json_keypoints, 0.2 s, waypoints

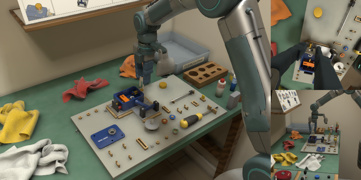R 605 -149 114, -1 -1 -100, -99 11 1, 29. Base. Camera 13 436 695, 59 -53 -60, -66 -75 0
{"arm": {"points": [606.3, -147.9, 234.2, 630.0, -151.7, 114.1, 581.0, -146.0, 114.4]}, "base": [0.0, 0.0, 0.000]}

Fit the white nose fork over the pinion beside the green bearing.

{"arm": {"points": [611.4, -148.2, 227.8, 635.0, -151.1, 107.8, 588.4, -145.7, 107.7]}, "base": [0.0, 0.1, 0.000]}
